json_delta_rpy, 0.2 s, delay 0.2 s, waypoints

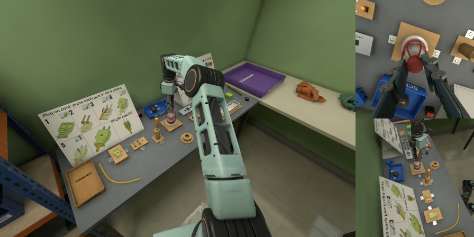R 700 -1 947, -1 0 -100, -87 49 0, 28. Camera 0 116 1519, 71 -16 -68, -22 -97 0

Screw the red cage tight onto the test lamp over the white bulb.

{"arm": {"position": {"x": 1.7, "y": 1.8, "z": -1.0}, "rotation": {"roll": -0.2, "pitch": 0.0, "yaw": -53.5}, "grip": 0.00}}
